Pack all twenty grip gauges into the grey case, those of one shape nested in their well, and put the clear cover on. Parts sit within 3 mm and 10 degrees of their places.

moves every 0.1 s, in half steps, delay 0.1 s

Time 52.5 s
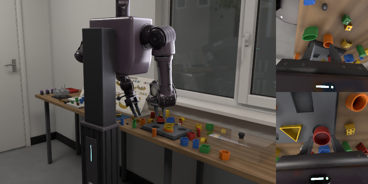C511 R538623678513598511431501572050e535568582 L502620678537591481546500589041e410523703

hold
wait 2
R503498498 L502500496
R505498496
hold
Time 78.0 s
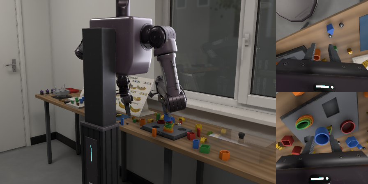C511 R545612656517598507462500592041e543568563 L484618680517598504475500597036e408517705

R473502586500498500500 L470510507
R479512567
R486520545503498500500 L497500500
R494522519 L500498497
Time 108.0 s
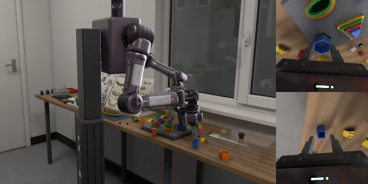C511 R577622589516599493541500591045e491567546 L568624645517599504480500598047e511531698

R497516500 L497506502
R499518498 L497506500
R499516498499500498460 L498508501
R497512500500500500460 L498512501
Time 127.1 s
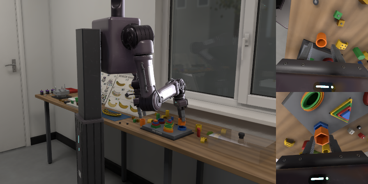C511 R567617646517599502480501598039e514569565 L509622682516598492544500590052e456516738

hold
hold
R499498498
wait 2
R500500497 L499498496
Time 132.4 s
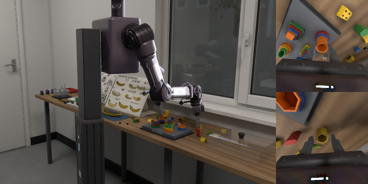C511 R594628653517599497520500598045e528562586 L538618677517599497524499597033e480521731

R499500498500500500468 L499518498
L499518498
L498518497500500500510
L499512496
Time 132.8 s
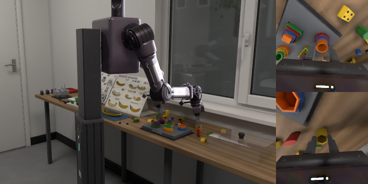C511 R594628654517599497520500598031e528562586 L538622678517599497524499597033e481523731

L500506497
hold
hold
hold
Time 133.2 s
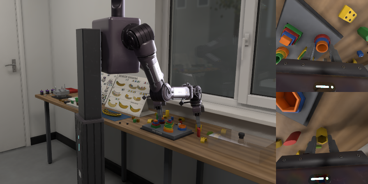C511 R594628654517599497520500598031e528562586 L538624677517599497524499597043e481524730

L499498498
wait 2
R500492497 L499484498
R500482497 L500470503500498500500
R499464498 L508468524500492500500
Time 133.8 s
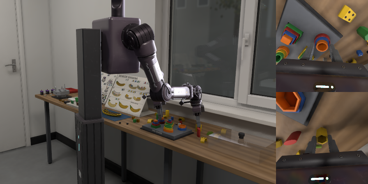C511 R595627653516599497520500598031e528562586 L538622677517598497523499597043e481523730

R496452498 L515474548500484500500
R489448495500496500500 L521484574500474500500
R477452492500492500500 L526494587500468500500
R461464486500486500500 L528498593500466500500e493484507
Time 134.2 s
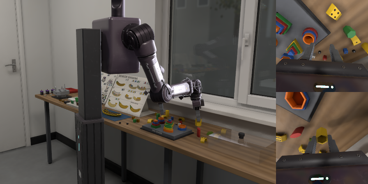C511 R593617653517599498518499598031e528563584 L542617690517598499508500600043e477520733

R446476483500480500500 L527500592500464500500
R435486478500478500500 L528500591500464500500
R432494478500478500500 L525500590500464500500
R439498480500478500500 L527500589502464499500
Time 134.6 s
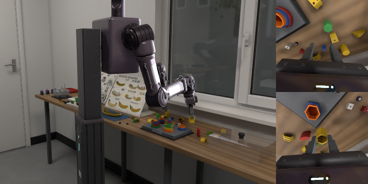C511 R581613649517598500503499600031e522566575 L549618711517599503481500598043e475517735

R446500483498478501500 L526502587502464499500
R455502486498478501500 L523504577500464500500
R465504489500480500500 L518504563500466500500
R477506492500484500500 L511506539500474500500
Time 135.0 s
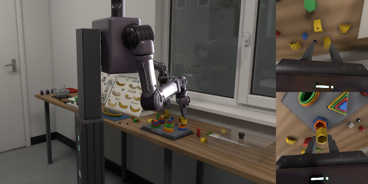C511 R570613646517599503486500599031e516569567 L554619730515599507455500589043e476518734

R488506494500488500500 L505506521502482499500
L502504506
R498500497
R499498498 L499498498500500500500
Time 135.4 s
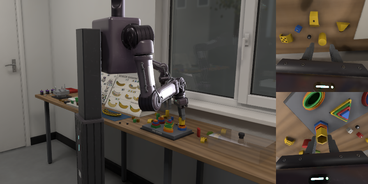C511 R567614646517599504479500598031e513569565 L555620734514599509445500584043e478519733

hold
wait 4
L498496497
hold
hold
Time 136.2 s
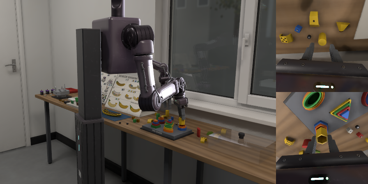C511 R567614646517599504479500598031e513569565 L555620734514599509445500584043e478519733

hold
R500504497 L499502498
R502508496501500502500 L499506498
R501508494 L498512497
R499506496 L498516497502500499500
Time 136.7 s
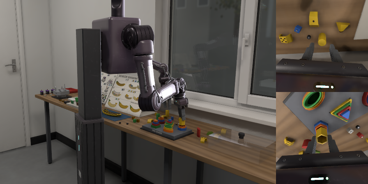C511 R568615646516599504479500598031e513569565 L555621734514599509445500584043e478519733

R498506497 L498516497
R499508498 L497516500500500500460
R499512498 L499512498500500500460e511502495
R499516498 L500508497502500499460e512500496
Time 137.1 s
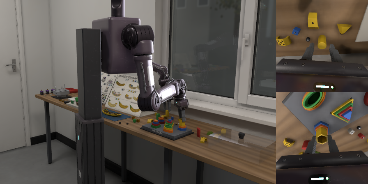C511 R568617645516599504479499598031e513569565 L555625734515598509445500584043e479521732

R498518497 L500502497
R498518497 L498500497500500500466
R499518498
R499518498500500500510
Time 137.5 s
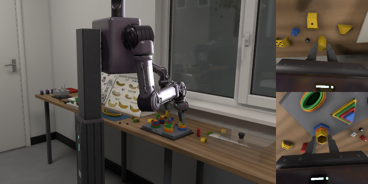C511 R568621645516599504479499598031e512569565 L555626734515598510445500584025e480521732

R499512498
R500506497
hold
hold
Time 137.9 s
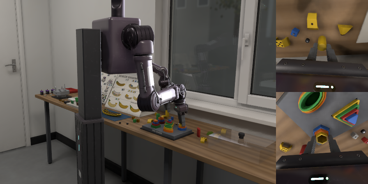C511 R568624645516599504479500598041e512569565 L555626734515598510445500584025e480521732

hold
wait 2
R499486498 L499482498
R502474496 L498464497
R519470486502502499500 L497440490500504500500
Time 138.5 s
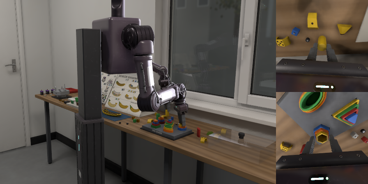C511 R568622645516599504479499598041e512569565 L555624734515598510445500584025e479521732

R539474472500504500519 L494426477500510500500
R558484461500508500500 L485436449500514500500
R573494455499512498500 L478454418500518500500
R569504455499512498500 L471476402501520502500
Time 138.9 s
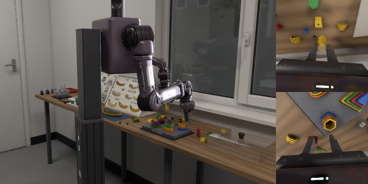C511 R578618639516599503483499599041e513569566 L553611726516598508452500588025e475515736

R558506463500512497500 L471490398501520502500e506500498
R538508475500510497500 L468498395498520501500e513506493
R521508485500508500500 L468498395498520501500e516512491
R507504493500504500500 L468498395500520500500e523514488
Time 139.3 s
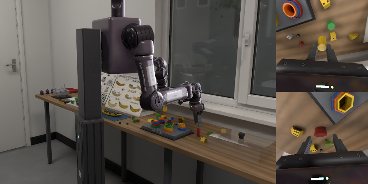C511 R589620632517598502491500600060e515569567 L547609704517598506466500594025e474515736

L471498398500522500500e528514485
L473500408500520500500e530516483
L477502423500518500500
L483506446500516500500
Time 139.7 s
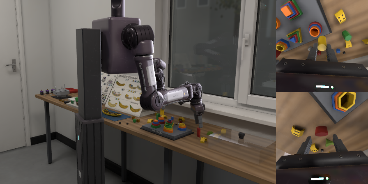C511 R590620632517598502492500600060e516569567 L540609683517598504481500598025e479519733

R499498498 L491506467500510500500
L496504484498504501500
hold
hold
